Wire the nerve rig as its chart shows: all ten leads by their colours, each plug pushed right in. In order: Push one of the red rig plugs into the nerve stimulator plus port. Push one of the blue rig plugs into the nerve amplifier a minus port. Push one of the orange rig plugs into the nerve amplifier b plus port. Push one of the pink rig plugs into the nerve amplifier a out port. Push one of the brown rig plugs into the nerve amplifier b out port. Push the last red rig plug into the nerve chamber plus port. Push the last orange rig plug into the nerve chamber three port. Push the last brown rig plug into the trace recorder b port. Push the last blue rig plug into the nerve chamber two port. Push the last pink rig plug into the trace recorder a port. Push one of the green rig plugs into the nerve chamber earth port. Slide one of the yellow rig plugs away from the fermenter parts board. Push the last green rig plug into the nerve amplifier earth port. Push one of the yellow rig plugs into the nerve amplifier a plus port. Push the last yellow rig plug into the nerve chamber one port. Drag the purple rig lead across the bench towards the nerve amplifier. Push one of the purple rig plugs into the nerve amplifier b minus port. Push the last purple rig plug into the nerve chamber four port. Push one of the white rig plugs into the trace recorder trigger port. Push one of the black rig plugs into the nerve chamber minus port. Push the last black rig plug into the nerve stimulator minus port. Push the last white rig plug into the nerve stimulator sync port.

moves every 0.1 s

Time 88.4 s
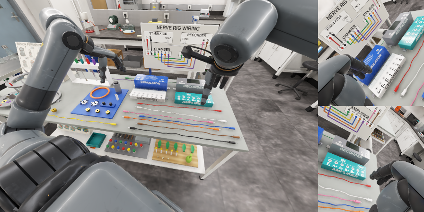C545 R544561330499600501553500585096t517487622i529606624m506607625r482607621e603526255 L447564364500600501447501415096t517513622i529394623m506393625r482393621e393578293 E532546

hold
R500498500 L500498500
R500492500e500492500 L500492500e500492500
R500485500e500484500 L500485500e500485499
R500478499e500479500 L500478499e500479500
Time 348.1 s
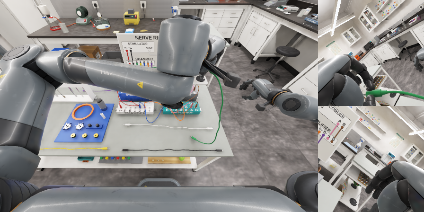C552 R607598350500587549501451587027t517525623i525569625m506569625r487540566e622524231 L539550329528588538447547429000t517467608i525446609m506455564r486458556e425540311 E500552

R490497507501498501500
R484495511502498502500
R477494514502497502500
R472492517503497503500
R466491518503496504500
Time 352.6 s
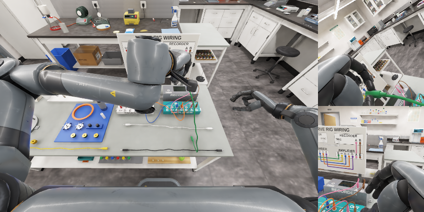C552 R589600332439574528509472595027t517525623i525569625m506569625r487540566e606598210 L517563334519593532456538418000t515466607i525446609m506455564r486458556e407546304 E500552

L461524523495493503500
L460524522494492502500e472503479
L459525520493492501500
L458527516492492500500
R498500500 L458529512491492498500
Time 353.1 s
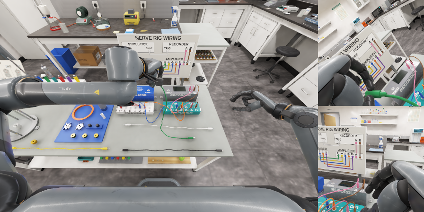C552 R589600332439574528509472595027t517525623i525569625m506569625r487540566e606598210 L495577345513596523467526409000t515466607i525446609m506455564r486458556e392549291 E500552

R489501499 L458530507489492495500
R477503499 L459530503488492493500
R464505503500499500500 L462530499487492492500e478494467
R455506509500498500500 L465529495487492491500e481490467
R453506518 L467528491487492490500
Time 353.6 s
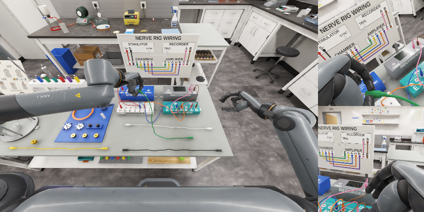C552 R575602334439574527508472596027t517525623i525569625m506569625r487540566e605599211 L474594345524597504483508402000t515466607i525446609m506455564r486458556e379548273 E500552

R454506524500499500500 L469527489487492489500
R454506524 L469527486487493489500
R452507521501499500500 L469528482487493490500
R450507517501499500500 L469527478487493490500
R449507513500499500500 L469527476486492490500
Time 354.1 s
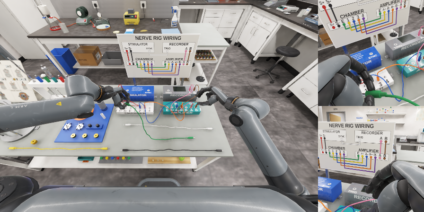C552 R549606346438575525506472596027t517525623i525569625m506569625r487540566e600608227 L458608336543589486496486401000t515466607i525446609m506455564r486458556e374540255 E500552

R449507508500499500500 L469528478486492490500
R448507505500499500500 L469528482487493490500
R448507501501498501500 L468529488487493490500
R448507497 L469528493486493490500
R449507493500499500500 L470529495486493490500
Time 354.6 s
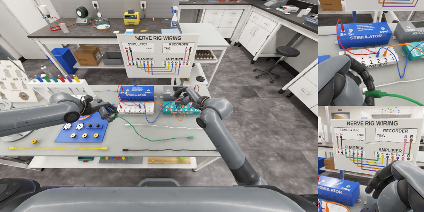C552 R521610348437574524503472596027t517525623i525569625m506569625r487540566e585618237 L441623327562574472504462408000t515466607i525446609m506455564r486458556e374535249 E500552

R449507490500499500500 L471527496487493491500
R450506486500498500500 L476521496489494493500
R451507482 L484515496492496494500
R453507478 L492508498496498497500
R454506475500499500500e479505491
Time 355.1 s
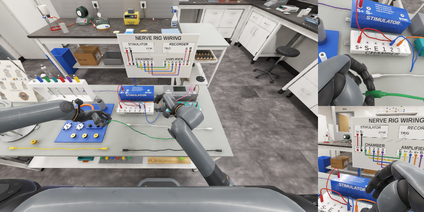C552 R494614339438575523501472596027t517525623i525569625m506569625r487540566e568623235 L431633325573560467506446416000t515466607i525446609m506455564r486458556e373540251 E500552

R456505471500498501500e491502495 Lt505490496i499510494
R458506470e499501501
R455507478500498500500e501500516
R451507487e498499532
R449508494500498501500e493498541
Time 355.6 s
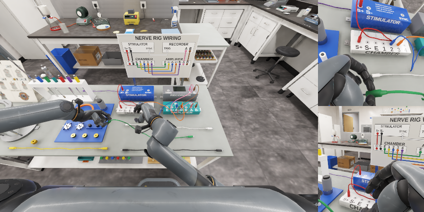C552 R472617328437575522499472596027t517525623i525569625m506569625r487540566e565624241 L431633326573560467507446416000t517467608i525446609m506455564r486458556e373540251 E500552

R448508497500498501500e488496545
R448507498500498500500e482493545
R450507498e474493532
R459506498e472496516
R471503498500499501500
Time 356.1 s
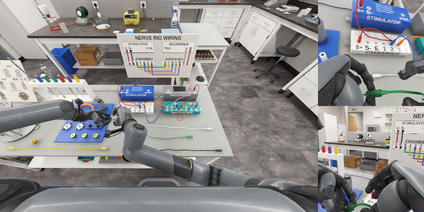C552 R443621326437575520497471596027t517525623i525569625m506569625r487540566e553621259 L431633325573560467507446416000t517467608i525446609m506455564r486458556e373540251 E500552

R485501499
R496500499
R501500500500499500500
hold
hold
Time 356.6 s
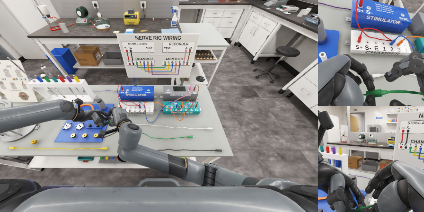C552 R438621325436574520496471596027t517525623i525569625m506569625r487540566e550621260 L431633325573560467507446416000t517467608i525446609m506455564r486458556e373540251 E500552

R497507498
R493514496
R491515497
R491511499
R494506500
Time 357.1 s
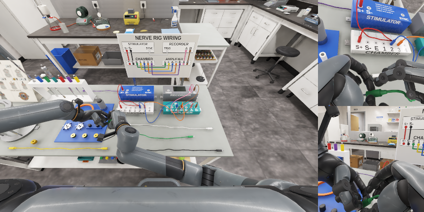C552 R435627325436574520496471596027t517525623i525569625m506569625r487540566e548621259 L431633326573560467507446416000t517467608i525446609m506455564r486458556e373540251 E500552

hold
hold
Rr500501501
hold
hold
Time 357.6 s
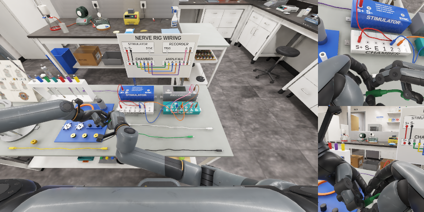C552 R435628325436574519496471596027t517525623i525569625m506569625r487541567e548621258 L431633326573560467507446416000t517467608i525446609m506455564r486458556e373540251 E500552

Rt500504500i500496500m500495500
hold
Rt500504500i500495500m500494500r500499500
Rt500504500i500495500m500494500 Lt502489495
Ri500495500m500494500
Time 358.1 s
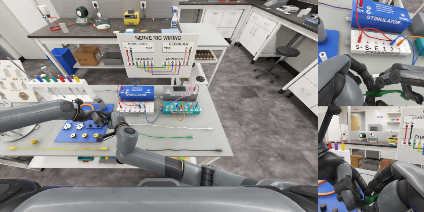C552 R435628325436574519496471596015t517530623i525562625m506561625r487540567e548621258 L431633326573560467507446416000t516466608i525446609m506455564r486458556e373540251 E500552

Rt500503500i500495500m500494500
Rt500504500i500495500m500494500
Rt500504500i500495500m500494500
Rt500504500i500499500m500494499
Rt500502500m500499499
